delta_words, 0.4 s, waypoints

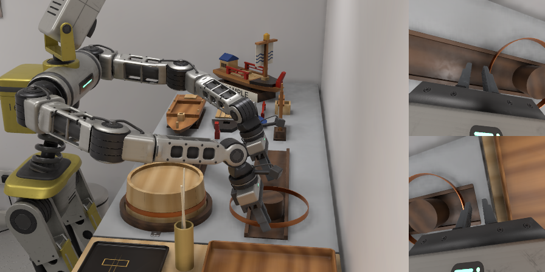R 148 762 1321, 41 91 -1, -13 4 -99, 25. L 188 762 1604, 39 91 -9, -13 -5 -99, 25. Base. Camera 811, 0 37 93, 100 1 0

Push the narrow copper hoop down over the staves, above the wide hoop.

R right 1 down 25 away 6 L left 2 down 26 near 6 tipaway 0 B500500500
